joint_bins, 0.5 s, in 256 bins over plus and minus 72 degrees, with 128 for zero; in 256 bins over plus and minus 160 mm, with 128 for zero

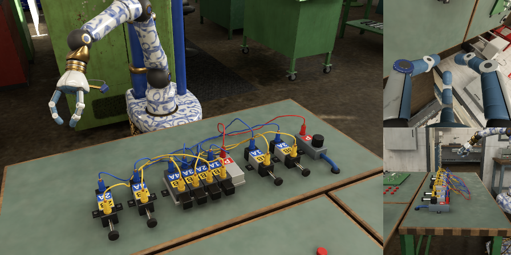R joints 39 13 -10 90 23 39 -30, 496 -407 234, 58 -34 -74, 63 -39 67, 28, tips 0 -22 147, 19 11 147, -19 11 146. Torso joints 431. Base. Camera 1383 -368 701, -79 31 -53, 39 92 -3

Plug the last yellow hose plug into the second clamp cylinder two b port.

done
